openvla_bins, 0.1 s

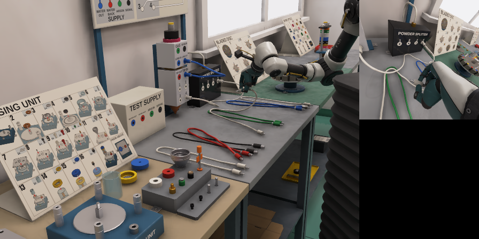R 265 -115 1610, -22 92 34, -9 -36 93, 1, tips 17 35 106, 18 58 109, 7 45 62, -10 43 56, -22 42 51. Base. Camera 548, -4 -94 -34

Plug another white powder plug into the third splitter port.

126 123 146 136 145 138 0 128 128 128 128 128 128 128 128 128 128 128 128 128 128 128 128 128 128
